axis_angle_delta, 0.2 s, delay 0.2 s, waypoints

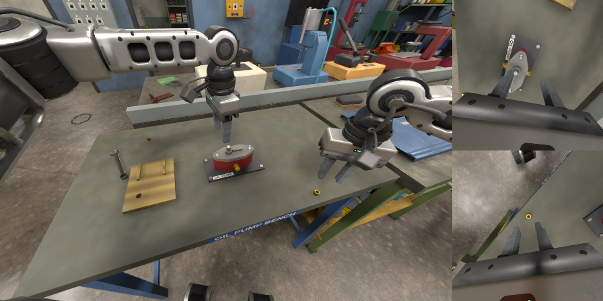R 383 -225 87, 0 0 -100, 20 98 0, 31. L 476 63 130, 1 0 -100, 86 50 0, 57. Base. Head 7 43. Camera 122 9 392, 72 8 -69, 11 -99 0

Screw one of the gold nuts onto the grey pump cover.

right position: 0.0 0.1 -2.1; rotation: 0.96 -0.15 -0.24 0.4
left position: 1.3 5.1 0.0; rotation: 0.00 0.01 1.00 8.8; gripper: 5.5
base: 0.0 0.0 0.0
